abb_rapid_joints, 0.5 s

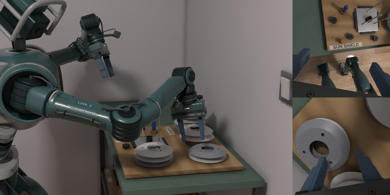R joints 75 33 -61 81 -117 104 -23, 573 -222 80, 16 -8 -98, -87 45 -18, 52. L joints 93 44 -54 129 102 -100 67, 344 110 240, 28 -29 -92, -38 -91 17, 110. Torso joints 324. Base. Camera 77 -1545 582, 24 94 -25, 97 -24 0
T_ROB_R: MoveAbsJ [74.9,32.9,-60.9,80.7,-116.7,103.8,-23.3], vmax, fine, tool0;
T_ROB_R: g_MoveTo 52.4;
T_ROB_L: MoveAbsJ [93.4,44.1,-53.6,129.3,101.5,-100.1,66.7], vmax, fine, tool0;
T_ROB_L: g_MoveTo 110.0;
Set_torso [324.1];
Set_base [0.0,0.0,0.0];

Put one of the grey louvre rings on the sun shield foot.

T_ROB_R: MoveAbsJ [74.2,33.6,-60.8,80.7,-116.7,103.0,-23.9], vmax, fine, tool0;
T_ROB_L: MoveAbsJ [93.4,44.1,-53.7,129.2,101.6,-100.1,66.8], vmax, fine, tool0;
Set_base [0.0,0.1,0.0];
